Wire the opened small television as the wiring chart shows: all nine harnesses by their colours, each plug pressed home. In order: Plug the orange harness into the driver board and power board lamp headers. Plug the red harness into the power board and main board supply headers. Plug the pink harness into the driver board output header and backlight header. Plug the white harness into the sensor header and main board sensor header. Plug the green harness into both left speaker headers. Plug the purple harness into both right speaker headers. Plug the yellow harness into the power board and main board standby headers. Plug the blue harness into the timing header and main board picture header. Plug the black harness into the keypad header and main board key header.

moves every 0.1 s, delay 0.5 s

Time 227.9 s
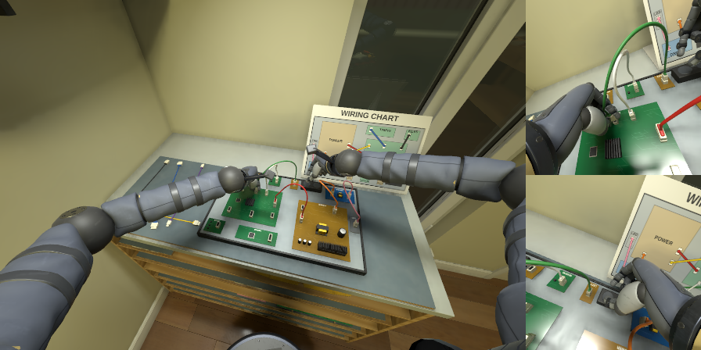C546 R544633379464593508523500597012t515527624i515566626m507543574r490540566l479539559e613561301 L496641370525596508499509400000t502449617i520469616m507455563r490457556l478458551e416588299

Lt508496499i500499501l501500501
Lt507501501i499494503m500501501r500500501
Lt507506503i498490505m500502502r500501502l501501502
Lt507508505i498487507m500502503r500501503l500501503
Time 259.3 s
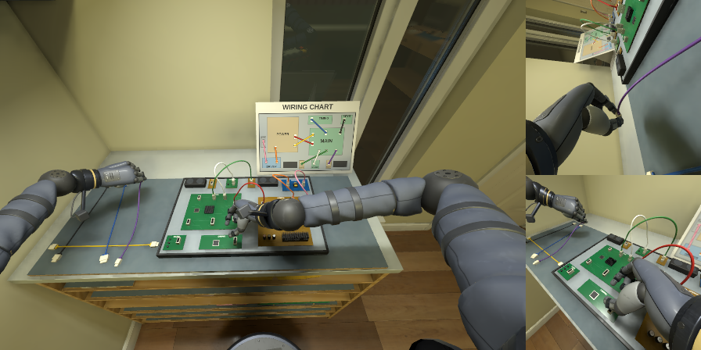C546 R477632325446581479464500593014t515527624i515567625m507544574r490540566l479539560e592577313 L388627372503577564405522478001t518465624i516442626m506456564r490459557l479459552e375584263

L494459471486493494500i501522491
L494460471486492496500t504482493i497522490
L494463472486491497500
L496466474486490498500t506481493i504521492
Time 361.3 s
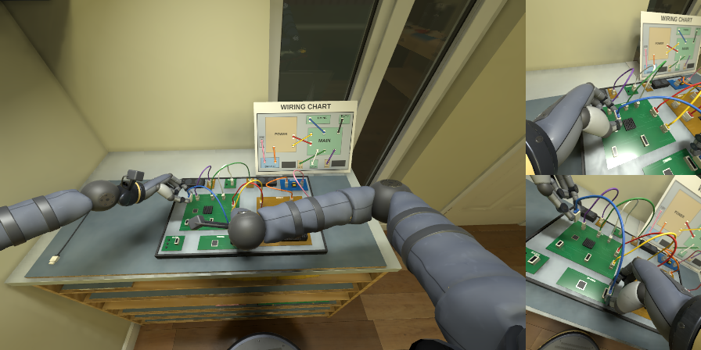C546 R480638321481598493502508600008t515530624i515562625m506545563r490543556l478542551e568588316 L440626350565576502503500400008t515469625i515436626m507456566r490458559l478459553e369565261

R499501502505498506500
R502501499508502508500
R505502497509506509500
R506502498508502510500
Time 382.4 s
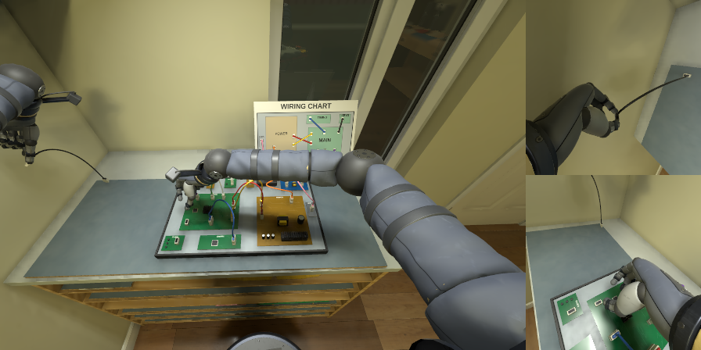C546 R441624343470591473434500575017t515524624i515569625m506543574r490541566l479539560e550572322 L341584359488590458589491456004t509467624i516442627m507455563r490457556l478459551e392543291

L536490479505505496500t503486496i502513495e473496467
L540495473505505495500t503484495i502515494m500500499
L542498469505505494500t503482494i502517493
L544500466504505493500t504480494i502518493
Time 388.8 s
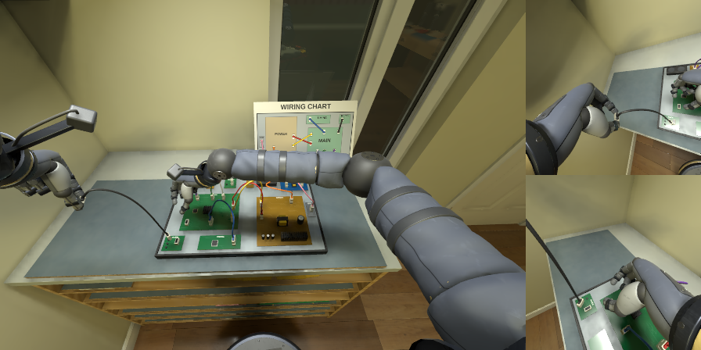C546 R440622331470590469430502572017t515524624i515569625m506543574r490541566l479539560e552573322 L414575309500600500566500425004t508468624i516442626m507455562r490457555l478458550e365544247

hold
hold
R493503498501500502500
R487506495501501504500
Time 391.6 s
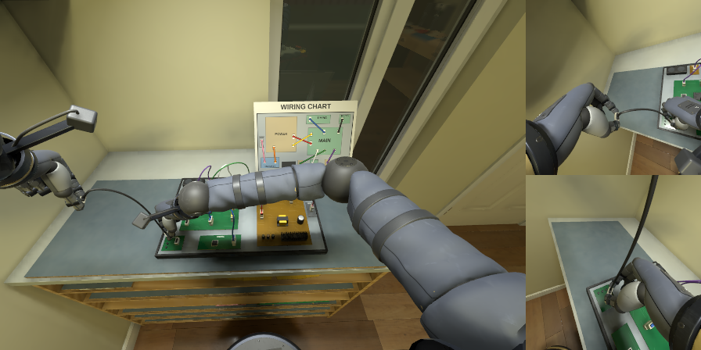C546 R434629320476594476430500571004t515532624i516559625m507544567r491540559l479540554e543575320 L414575309500600500566500425004t509468624i516442626m507456564r490458557l478458552e365544247

Lr500500501
R500500500 Lm500500501 B500500501
B500500511
B500500527
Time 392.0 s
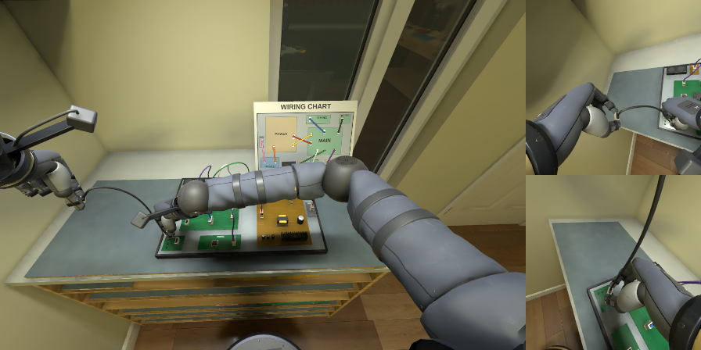C546 R434628320476594476430500571004t515532624i516559625m507544564r490541557l479540552e543575320 L414575309500600500566500425004t510468624i516441626m507456566r490458558l479459553e365544247

R499500499 L499500499 B500500545
R497500498 L497500498 B500500556
B500500561
B500500558
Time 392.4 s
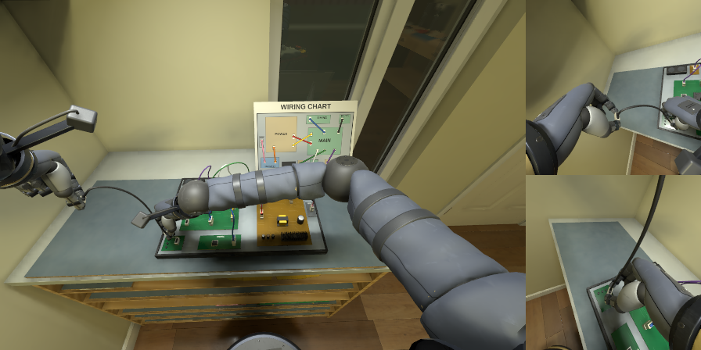C546 R434628320476594476430500571005t515532624i516559625m507545563r490542556l478541551e542575321 L414575309500600500566500425005t511468624i516441626m507456566r490458559l478459554e364544246

B500500548
B500500532
R503499501 B500500514
L503500501
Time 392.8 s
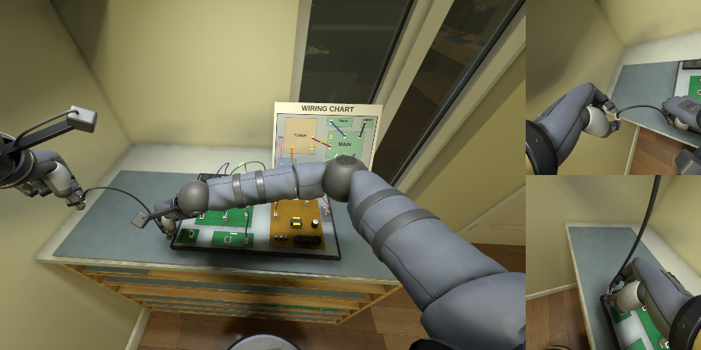C546 R433629320476594476430500571005t515532624i516559625m507545563r490542556l478541551e543575320 L414575309500600500567500425005t511468624i516441626m507456567r490458559l478459554e365544247

R502500502
hold
hold
hold
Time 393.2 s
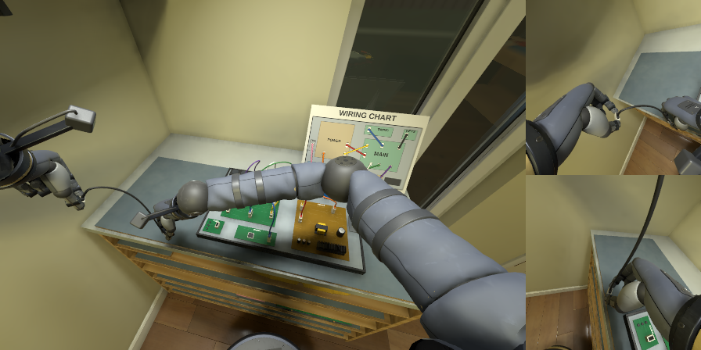C546 R434628320476594476430500571005t515532624i516559625m507545563r490542556l478541551e543575321 L414575309500600501566500425005t511468624i516441626m507456567r490458559l478459554e365544247

R501500500500502500500 L499500505500501499500
R503500502500505499500 L498501513500502498500
R506500504499508499500 L500505523501504497500
R507500504498512499500 L503511531502507495500
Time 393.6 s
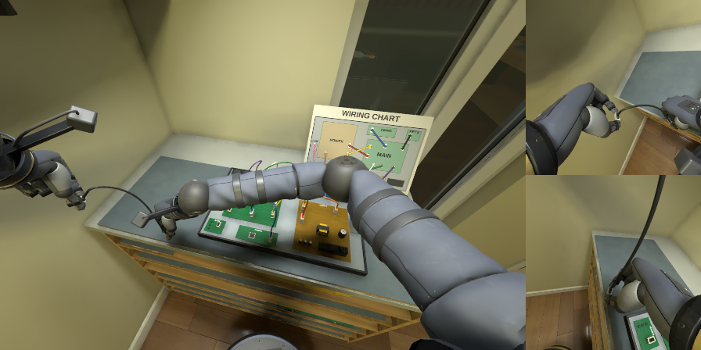C546 R434628320476594476430500571005t515532624i516559625m507545563r490542556l478541551e543575320 L414575309500600500566500425005t511468624i516441626m507456567r490458559l478459554e365544247

R509500506498516498500 L508518537503510492500
R510500507498518497500 L513524541503512489500t501490498i501510497m500500499
R510500506498518497500 L518528542504513488500t501489497i501511496r500500499l500500499
R510501506498518497500e497498500 L520529541504514488500t501487497i502512496m500500498r500499498l500499498
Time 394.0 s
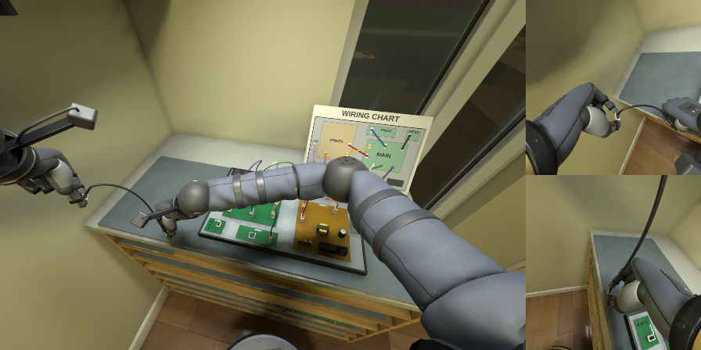C546 R435628321476594477433501575005t515532624i516559625m507545563r490542556l478541551e544575320 L414576313502600500565499424005t511468624i516441626m507456567r490458559l478459554e365544248

R510500506498518497500 L521530541504514488500t501486496i502513495m500500497r500499497
R510500507498518497500 L520530542504513488500i503514495e507510520
R511500507498518497500 L520531542504513488500i502514495l500500499e508510521
R513500509498519497500 L521530541504514488500
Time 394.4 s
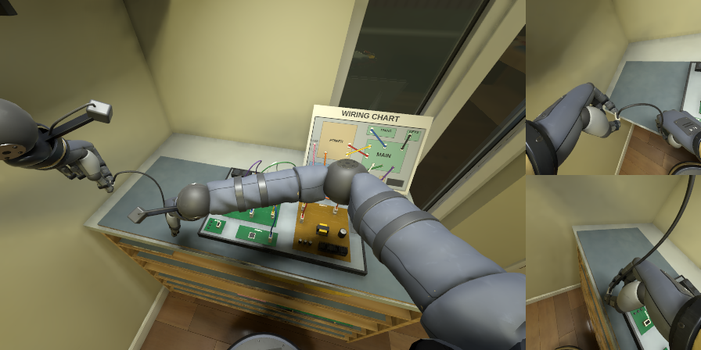C546 R439629323473594480453505588005t515532624i516559625m507545563r490542556l478541551e544577320 L419584329515599502552494415004t510468625i516442626m507455566r490458559l478459554e366548253

R517499513498519497500 L521531541504514488500t505487497i501513496
R522498517498518497500 L521531541504513488500
R528497523498518497500 L521533540504514488500
R532498526498517498500e515495504 L521534538504514489500
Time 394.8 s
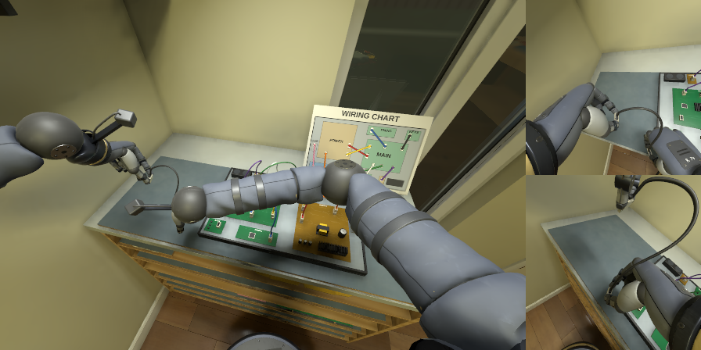C546 R443629326472595485479510597005t515532624i516559625m507545563r490542556l478541551e542577319 L428597347532595501532490406003t506467624i517443626m507455563r490457557l478458552e369553262

R535502528498514498500 L521536537504514489500
R535508527499511498500 L521537535504515490500
R533513524499507498500 L519534531504513491500
R529516520500504499500 L517529526503511491500
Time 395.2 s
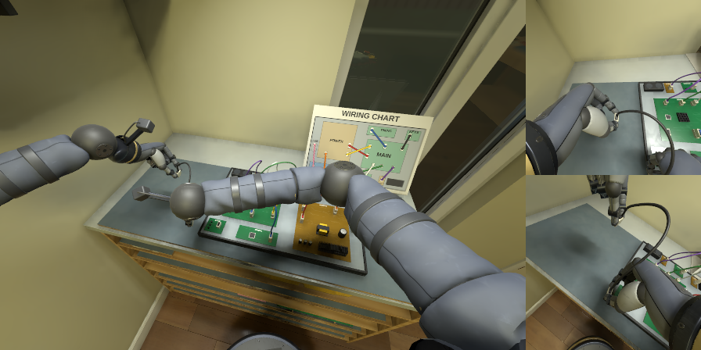C546 R451628333473596489508513599005t515532624i516559625m507545563r490542556l478541551e544577320 L437610365548588497510491401003t506467624i517443626m507456563r490457556l478459551e376561275

R521513514 L512521518503508494500
R513509508500500500500 L508513510502505496500
R506504503 L503504505
L501501501t506488497i501511496
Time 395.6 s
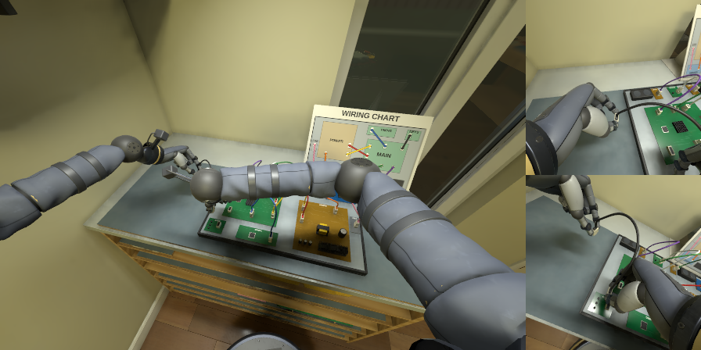C546 R466630345473596493527515595005t515532624i516559625m507545563r490542556l478541551e554577321 L446626380559580488486495401003t506467624i517443626m507456563r490457556l478459551e392577288

Lt507492498i501508497
Lt507493499i500506498m500500501r499500501l501500501
Ri501491497r500501500 Lm500500502r499501502l501500502
Lm500500503r500501502l501501502
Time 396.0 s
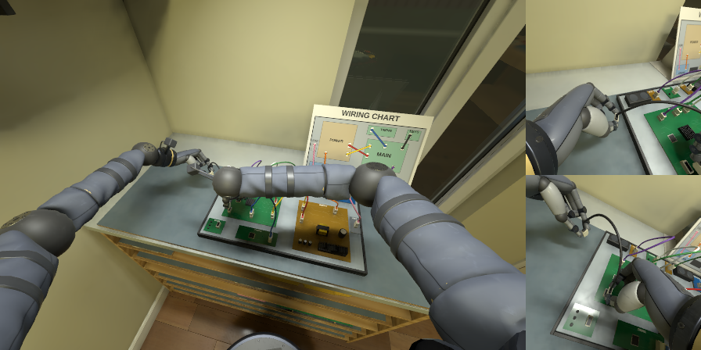C546 R474635350473596493529515594005t515532624i516559625m507545563r490542556l478541551e560579320 L451633386564575483476499403003t506467624i517443626m507456563r490457556l478459551e403584294

hold
hold
R500496500500498499500 L500499499
R501491501501496498500 L501498496500498500500
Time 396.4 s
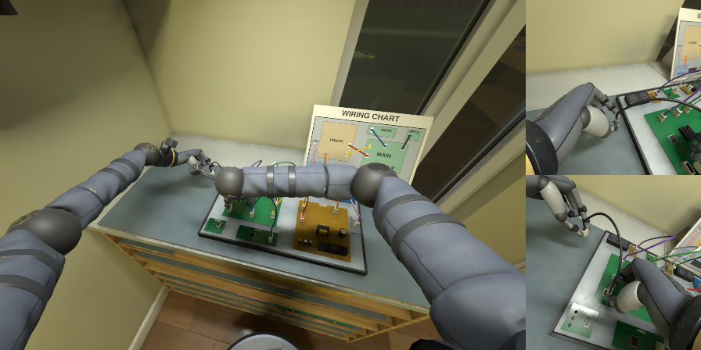C546 R474635350474596493529515594005t515532624i516559625m507545563r490542556l478541551e560579320 L451633387564575484476500403005t510469625i516442626m507456564r490458557l478459552e404584294

R502482502502494495500e499483505 L504494490500495501500
R502474503502491493500 L507489482500492501500e469488482
R502467503503488492500 L510486473500489502500
R503465504503486492500 L512488466500486502500i501508497r500500501l500500501e463468479
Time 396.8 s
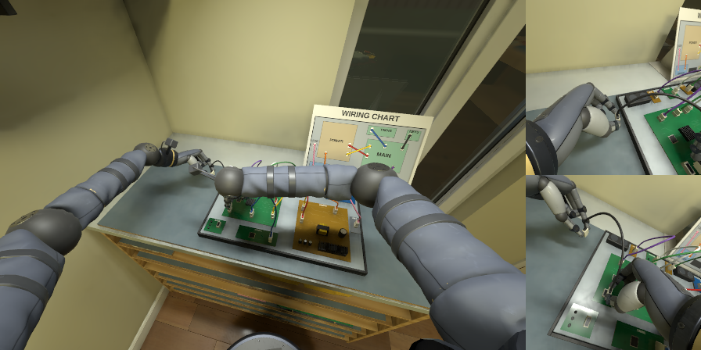C546 R474635350474596493529515594005t515532624i516559625m507545563r490543556l478541551e560579320 L451633387564575484476500403005t511469625i516442626m507456566r490458559l479460553e403584294

R503468504503488492500 L512493466500487501500t502490497i502509497e472466484
R503473504503490493500 L510499470499489500500t502489497i502510497r500500499l500499500e482476488
R502477504502491494500 L509502474499491500500t501488497i502511497m500500498l500499499e487495486
R503475505502490493500 L509505473499490500500t501487496i501512496r500499498l500499498e489515481
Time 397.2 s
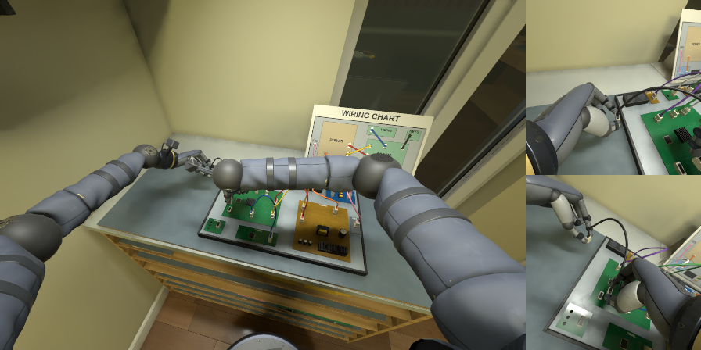C546 R475627351482598493519510598005t515532624i516559625m507545563r490543556l478541551e560571322 L453631381564576490485499401005t511469625i516442626m507455566r490458559l479460553e391579287

R504468506503488492500 L509506472499487501500t502488497i501511496m500500498r500499498
R505464506503487492500 L508505473500485501500t504493499i500508498r500500499
R506462506503486491500 L507502477500484502500t504492498i501509497m500500501r500500501l501501501
R507461507504485490500 L507500482500485502500t503490498i501510497
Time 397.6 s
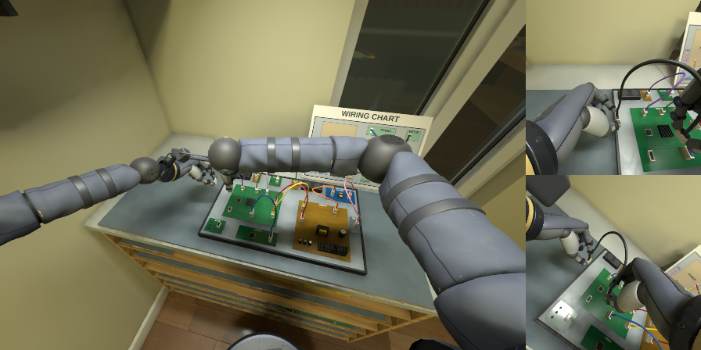C546 R477612354496600496501504600005t515532624i516559625m507545563r490543556l478541551e560561324 L458629367563578502504500400004t510468624i517442626m507455566r490458558l478459553e381569280

R506460507504485490500e502472498 L507499487500486501500t502488497i502512496m499500500r499500500l501500500
R505461507503486491500e502473497 L505499490500488501500t502486496i502512496m500500499r499500499l500499499
R504464505503488492500e503475496 L504499492500491501500t503488497i502511496m500500498r500499498
R503471503502490494500 L502499495500495501500t504492498i501507497m500500499r500500499
